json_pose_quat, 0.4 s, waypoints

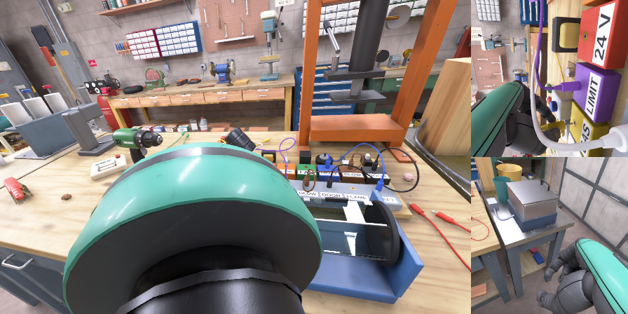R 428 -306 283, -13 46 -88, 96 29 1, 11, tips 15 28 124, 15 65 125, 7 43 74, -10 41 66, -22 39 59. L 122 675 84, -48 57 -67, -72 -69 -8, 0, tips 15 -36 124, 16 -59 126, 7 -44 66, -10 -41 59, -22 -40 54. Base. Head 80 30. Camera 69 89 426, 10 85 -51, 98 -18 -12
{"right": {"position": [0.428, -0.306, 0.283], "rotation": [0.196, -0.577, -0.778, -0.150], "gripper": 0.011, "thumb": [0.015, 0.028, 0.124], "index": [0.015, 0.065, 0.125], "middle": [0.007, 0.043, 0.074], "ring": [-0.010, 0.041, 0.066], "little": [-0.022, 0.039, 0.059]}, "left": {"position": [0.122, 0.675, 0.084], "rotation": [0.193, -0.848, 0.341, 0.358], "gripper": 0.000, "thumb": [0.015, -0.036, 0.124], "index": [0.016, -0.059, 0.126], "middle": [0.007, -0.044, 0.066], "ring": [-0.010, -0.041, 0.059], "little": [-0.022, -0.040, 0.054]}, "base": [0.000, 0.000, 0.000], "head": [1.388, 0.522]}

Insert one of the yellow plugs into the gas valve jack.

{"right": {"little": [-0.021, 0.039, 0.058]}, "left": {"position": [0.121, 0.677, 0.081], "rotation": [0.193, -0.847, 0.341, 0.358], "thumb": [0.016, -0.042, 0.122], "index": [0.017, -0.054, 0.124], "ring": [-0.010, -0.042, 0.058], "little": [-0.021, -0.041, 0.053]}}
